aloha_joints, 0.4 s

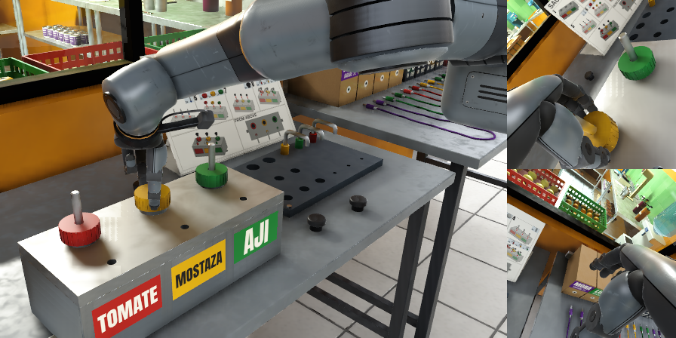R joints 12 79 31 132 74 -113 56, 432 -395 466, -1 0 -100, 90 -43 -1, 96, tips 17 -13 122, 29 106 123, 6 107 125, -18 107 121. L joints -13 100 -6 114 112 -35 -32, 480 402 155, 1 -1 -100, -77 63 -1, 48, tips 17 -13 124, 26 -78 124, 6 -78 124, -14 -43 57. Torso joints 691. Base. Camera -67 907 543, 51 -74 -43, -82 -58 3
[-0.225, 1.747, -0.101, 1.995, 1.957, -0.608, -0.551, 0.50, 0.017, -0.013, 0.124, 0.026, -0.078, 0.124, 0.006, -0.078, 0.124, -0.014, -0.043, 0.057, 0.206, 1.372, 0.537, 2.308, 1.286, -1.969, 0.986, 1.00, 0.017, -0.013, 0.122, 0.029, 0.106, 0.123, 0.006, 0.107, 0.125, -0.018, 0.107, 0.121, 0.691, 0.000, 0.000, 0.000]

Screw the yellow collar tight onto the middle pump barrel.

[0.230, 1.375, -0.247, 1.670, 2.010, -1.388, -1.315, 0.35, 0.019, -0.030, 0.122, 0.026, -0.070, 0.123, 0.006, -0.071, 0.123, -0.013, -0.043, 0.057, 0.203, 1.368, 0.543, 2.309, 1.285, -1.972, 0.982, 1.00, 0.017, -0.013, 0.122, 0.029, 0.106, 0.124, 0.006, 0.107, 0.125, -0.018, 0.107, 0.121, 0.692, 0.000, 0.000, 0.000]
